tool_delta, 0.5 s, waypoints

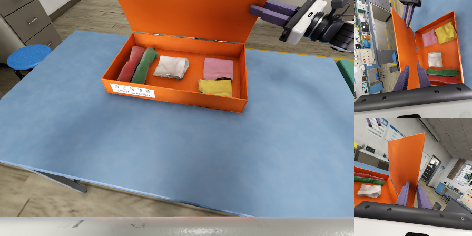R 256 227 594, -72 0 69, 66 -32 69, 24. L -32 79 491, 33 73 60, -14 66 -73, 27. Base. Head 0 55. Camera 462, 0 82 57, 100 0 0

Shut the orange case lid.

R501475482507502481497 L500500500 B500500500
